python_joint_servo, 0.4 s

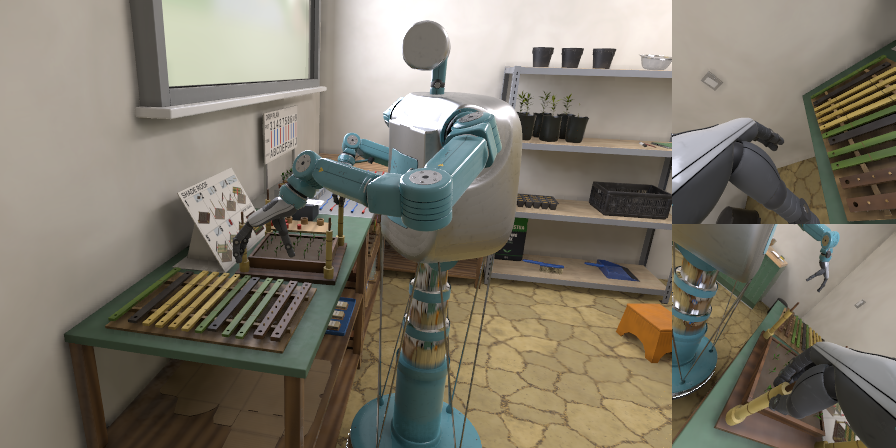R joints -39 29 55 125 88 -93 -67, 184 -421 991, 2 0 -100, 58 82 1, 12, tips 14 36 125, 23 63 127, 4 62 126. L joints 70 49 -74 111 43 -75 63, 515 211 1052, 0 0 -100, -100 0 0, 96, tips 15 12 123, 21 -106 124, 4 -106 125. Torso joints 416. Base. Camera 584 1203 1456, -22 -92 -32, -98 22 3
right.servo_j([-0.688, 0.510, 0.959, 2.189, 1.540, -1.620, -1.165])
right.gripper.move(0.012)
right.move_thumb(0.014, 0.036, 0.125)
right.move_index(0.023, 0.063, 0.127)
right.move_middle(0.004, 0.062, 0.126)
left.servo_j([1.224, 0.860, -1.294, 1.936, 0.751, -1.306, 1.093])
left.gripper.move(0.096)
left.move_thumb(0.015, 0.012, 0.123)
left.move_index(0.021, -0.106, 0.124)
left.move_middle(0.004, -0.106, 0.125)
torso.move(0.416)
base.move(0.000, 0.000, 0.000)

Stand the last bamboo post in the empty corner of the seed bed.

right.servo_j([-0.685, 0.497, 0.933, 2.169, 1.518, -1.604, -1.193])
right.gripper.move(0.000)
right.move_thumb(0.014, 0.047, 0.121)
right.move_index(0.022, 0.058, 0.125)
right.move_middle(0.004, 0.057, 0.124)
